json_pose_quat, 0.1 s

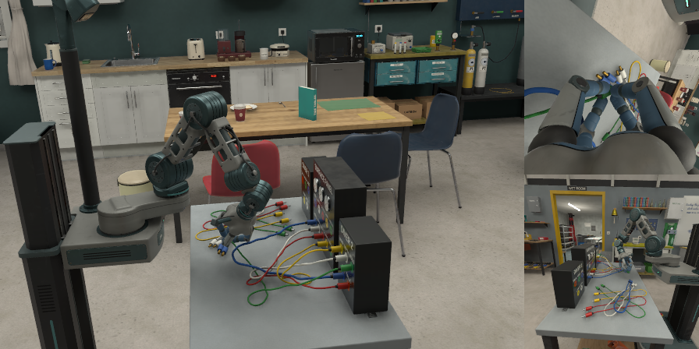R 384 9 90, -34 58 -74, 40 80 44, 8, tips 0 -17 156, 10 0 153, 0 9 153, -24 0 159. Base. Camera 348 -1524 862, 9 93 -35, 99 -11 -3
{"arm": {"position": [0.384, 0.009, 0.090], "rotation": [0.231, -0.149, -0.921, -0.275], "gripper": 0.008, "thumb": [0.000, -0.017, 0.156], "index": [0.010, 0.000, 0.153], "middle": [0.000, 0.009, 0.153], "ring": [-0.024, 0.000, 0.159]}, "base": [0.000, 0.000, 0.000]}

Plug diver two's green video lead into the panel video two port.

{"arm": {"position": [0.400, 0.010, 0.106], "rotation": [0.182, -0.309, -0.887, -0.290], "gripper": 0.000, "thumb": [0.000, -0.001, 0.148], "index": [-0.005, 0.000, 0.144], "middle": [0.000, -0.006, 0.144], "ring": [0.007, 0.000, 0.142]}}
